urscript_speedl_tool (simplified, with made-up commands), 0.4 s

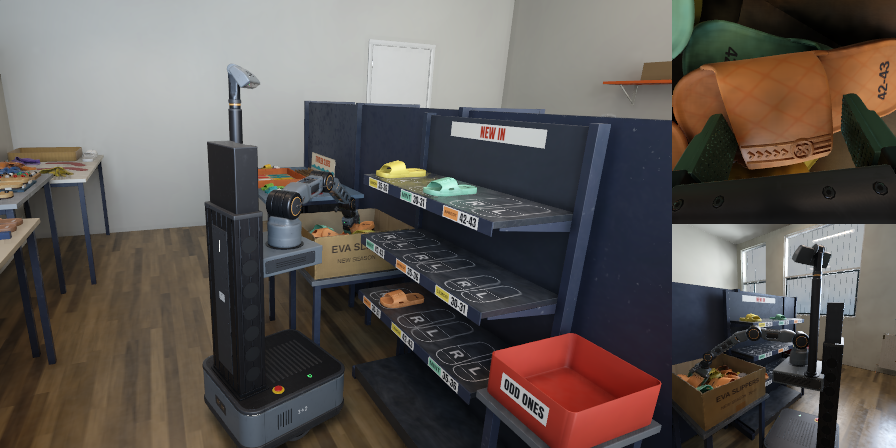R 112 687 2340, 21 86 46, 48 -50 72, 94. Base. Camera 1375, 1 27 96, 100 -3 0

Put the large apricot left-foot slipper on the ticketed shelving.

speedl(in_tool([-0.001, 0.001, 0.001, 0.00, 0.00, 0.00]), a=5)
rq_move(110)
set_base([0.000, 0.000, 0.000])
